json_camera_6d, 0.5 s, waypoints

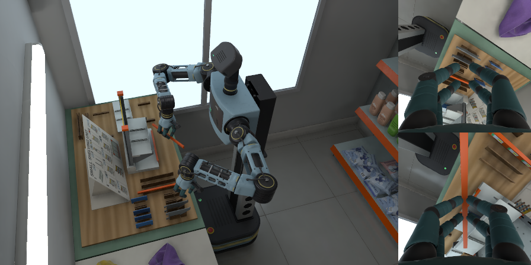R -165 9 1899, -4 70 71, -68 50 -53, 3, tips 18 -9 130, 19 10 131, -19 10 130, -19 -9 130. L -64 260 1620, -11 61 78, -70 51 -50, 15, tips 19 15 131, 19 -16 131, -19 -15 131, -19 16 131. Base. Camera 1611, 2 -68 -73
{"right": {"position": [-0.165, 0.009, 1.899], "rotation": [0.730, 0.510, -0.454, -0.682, 0.501, -0.534], "gripper": 0.003, "thumb": [0.018, -0.009, 0.130], "index": [0.019, 0.010, 0.131], "middle": [-0.019, 0.010, 0.130], "ring": [-0.019, -0.009, 0.130]}, "left": {"position": [-0.064, 0.260, 1.620], "rotation": [0.710, 0.602, -0.367, -0.695, 0.513, -0.503], "gripper": 0.015, "thumb": [0.019, 0.015, 0.131], "index": [0.019, -0.016, 0.131], "middle": [-0.019, -0.015, 0.131], "ring": [-0.019, 0.016, 0.131]}, "base": [0.000, 0.000, 0.000]}

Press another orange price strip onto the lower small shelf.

{"right": {"position": [-0.197, -0.027, 1.944], "rotation": [0.392, 0.674, -0.626, -0.918, 0.245, -0.311], "gripper": 0.000, "thumb": [0.018, 0.018, 0.113], "index": [0.019, -0.030, 0.099], "middle": [-0.019, -0.028, 0.101], "ring": [-0.019, 0.028, 0.101]}, "left": {"position": [-0.064, 0.259, 1.620], "rotation": [0.710, 0.601, -0.368, -0.695, 0.512, -0.504], "gripper": 0.015, "thumb": [0.019, 0.015, 0.130], "index": [0.019, -0.015, 0.131], "middle": [-0.019, -0.016, 0.131], "ring": [-0.019, 0.016, 0.131]}, "base": [0.000, 0.000, 0.000]}
